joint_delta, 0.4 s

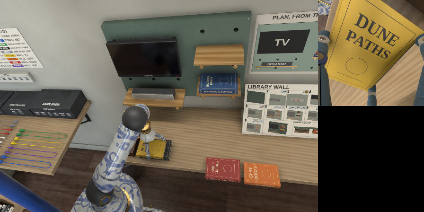R joints 42 44 40 118 -50 37 33, 454 -70 48, -1 -1 -100, 100 -1 -1, 142, tips 0 -79 149, 68 43 145, -69 43 145. Torso joints 487. Base. Camera -224 -468 1186, 63 27 -73, 20 -96 -18

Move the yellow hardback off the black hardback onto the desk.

R546461535509537518453488t500533506i492480505m511478505 B500500500
